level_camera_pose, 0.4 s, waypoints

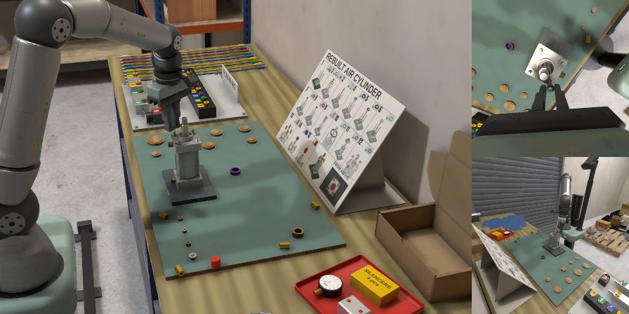R -170 620 1281, 0 100 1, -63 1 -77, 17. Base. Camera 1667, 0 49 87, 100 1 0
R458655570500600501437501423017 B500500500

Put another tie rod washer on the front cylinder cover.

R457657570500600501437501423014
